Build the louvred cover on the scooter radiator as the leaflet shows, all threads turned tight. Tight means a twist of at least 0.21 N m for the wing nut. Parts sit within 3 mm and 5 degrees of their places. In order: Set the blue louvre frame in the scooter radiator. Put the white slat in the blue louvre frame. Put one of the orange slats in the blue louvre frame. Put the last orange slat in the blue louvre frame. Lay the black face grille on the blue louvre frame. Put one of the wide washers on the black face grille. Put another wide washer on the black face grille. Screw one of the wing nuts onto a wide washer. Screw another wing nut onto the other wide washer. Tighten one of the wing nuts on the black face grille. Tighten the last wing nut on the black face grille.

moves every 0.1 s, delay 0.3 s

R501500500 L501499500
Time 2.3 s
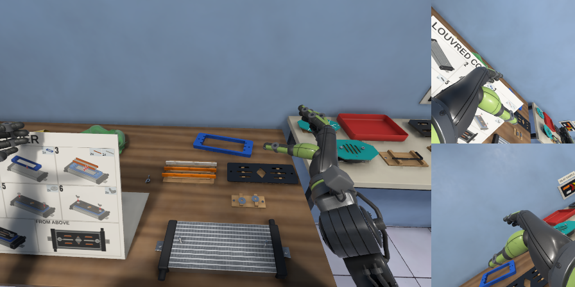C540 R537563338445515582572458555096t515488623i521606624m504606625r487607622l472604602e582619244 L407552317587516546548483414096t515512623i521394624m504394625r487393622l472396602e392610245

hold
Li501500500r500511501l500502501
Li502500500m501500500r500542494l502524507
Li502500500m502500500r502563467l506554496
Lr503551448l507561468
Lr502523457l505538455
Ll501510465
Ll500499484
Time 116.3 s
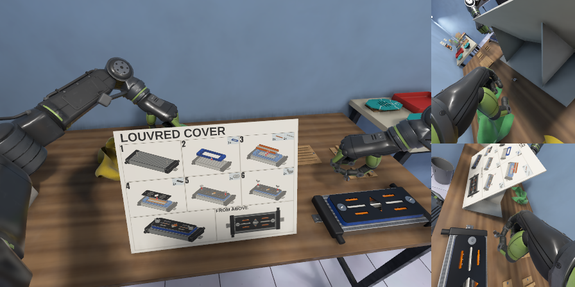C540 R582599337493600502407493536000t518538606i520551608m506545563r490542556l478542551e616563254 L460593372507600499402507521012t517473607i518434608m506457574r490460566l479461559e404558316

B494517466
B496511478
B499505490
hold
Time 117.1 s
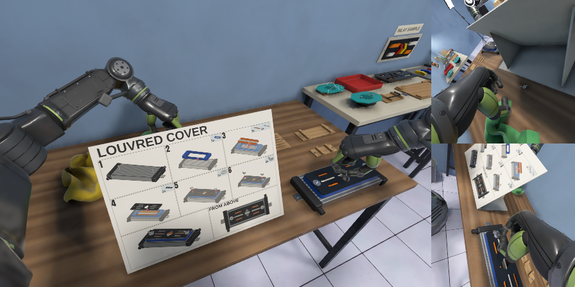C540 R582600337493600502407493536000t518538606i520551608m506545563r490542556l478542551e617563257 L460593372507600499402507521012t517473607i518434608m506457574r490460566l479461559e404558314

L513519493500501500500
L519529491500502500500
L521534489500502500500
L518535489500502500500
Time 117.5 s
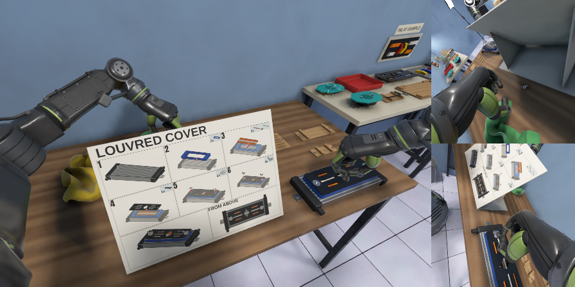C540 R582599337493600502407493536000t518538606i520551608m506545563r490542556l478542551e617563257 L461596371507600499403507521012t517473607i518434608m506457574r490460566l479461559e404560314

L512533490
L507528492e501511498
L503522494e500507498
L501511497
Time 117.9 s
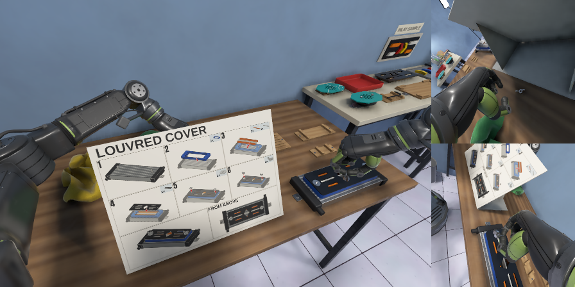C540 R582599337493600502407493536000t518538606i520551608m506545563r490542556l478542551e617563257 L469611367506600498403507524012t517473607i518434608m506457574r490460566l479461559e405567313

hold
hold
hold
hold
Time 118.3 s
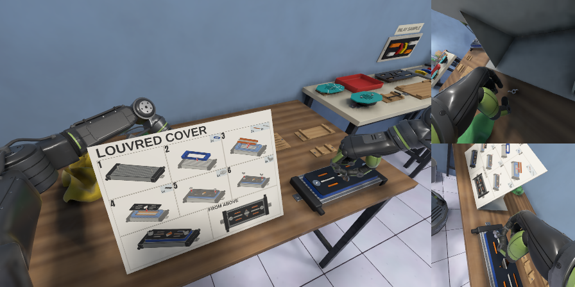C540 R582599337493600502407493536000t518538606i520551608m506545563r490542556l478542551e617563257 L471619365507600498403507524012t517473607i518434608m506457574r490460566l479461559e405569313

L504508498
L507518497
L506522497
L502519498
L501514499
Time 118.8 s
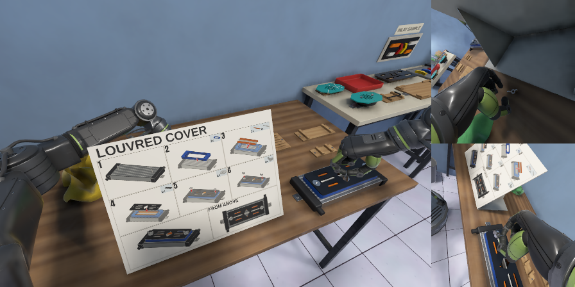C540 R582599337493600502407493536000t518538606i520551608m506545563r490542556l478542551e617563257 L472623365507600498403507525012t517473607i518434608m506457574r490460566l479461559e406571313

L500509499
L500506499
Lt500500501
hold
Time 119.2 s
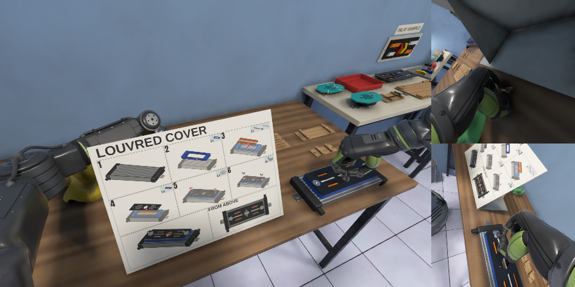C540 R582599337493600502407493536000t518538606i520551608m506545563r490542556l478542551e617563257 L473629365507600499403507524012t517472606i518434608m506457574r490460566l479461559e407574313

hold
L500499498t500496502i501505500
L500494498
L500494499t500496501i500505500
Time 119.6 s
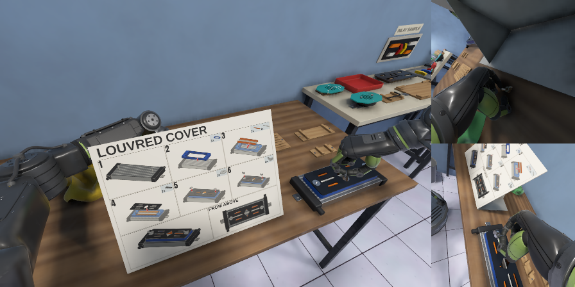C540 R582600337493600502407493536000t518538606i520551608m506545563r490542556l478542551e617563258 L473629366506600499403506524011t518471605i518434608m506457574r490460566l479461559e408574313

L499495499500500499500i500505500
Lt500498500i500505500
Lt500498500i501505500
Lt500497500i501505500
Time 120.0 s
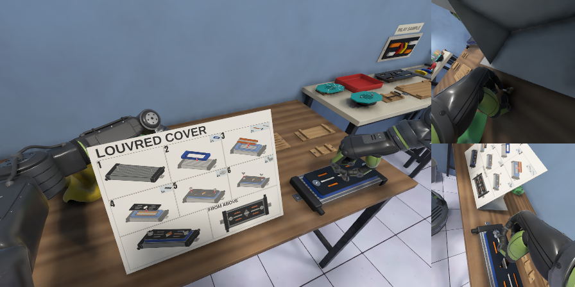C540 R582600337493600502407493536000t518538606i520551608m506545563r490542556l478542551e617563257 L473627365507600498403507524004t518467607i518440608m506457574r490460566l479461559e407573312

Lt500497500i501505500
Lt500497500i500505500
Lt500497500
Lt500501499i500501499
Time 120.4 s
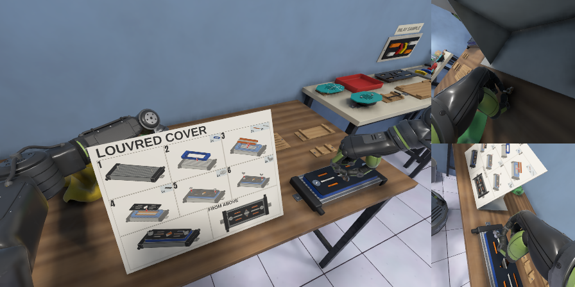C540 R582599337493600502407493536000t518538606i520551608m506545563r490542556l478542551e617563257 L472627365507600498403507524000t518464607i519446608m506457574r490460566l479461559e407573312

Lt501495495i502506495m500500499r500500499l500500499
Lt502488492i503512491m500500497r500500497l500500497
Lt502483490i503515489l501500497
Lm500500497r500500497
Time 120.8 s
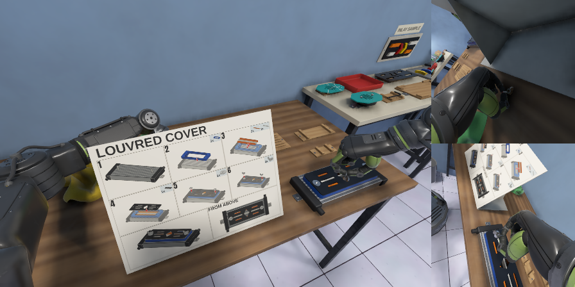C540 R582599337493600502407493536000t518538606i520551608m506545563r490542556l478542551e617563257 L472627365507600498403507524000t518463606i520449607m506457574r490460566l479461559e407573312

Lt502483490i503516489m500500497r500500497l501499498
L500496499m500500497l501499498
L500493499m500500497r500500497l500500498
L500489499m500500497r500499497l500500498
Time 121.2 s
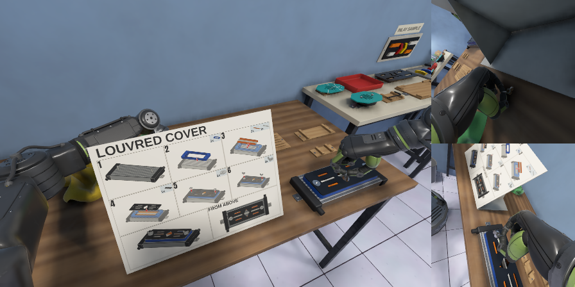C540 R582600337493600502407493536000t518538606i520551608m506545563r490542556l478542551e617563257 L472627365507600498403507524000t517462606i519449607m506457570r490460562l479460556e407573312

L500487499
L500487499m500500497r500499498l500499498e499492502
L500489499
R500499499 L500493499
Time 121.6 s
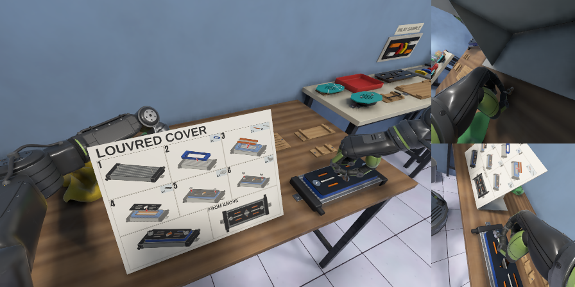C540 R582599337493600502407493536000t518538606i520551608m506545563r490542556l478542551e617563257 L473623365507600499403507524000t517462606i520449608m506457566r490459558l479460553e406572313

L500497499t503483489m500499498r500499499l500499499
hold
hold
R488499502501502500500 L500490500500499500500r499499499
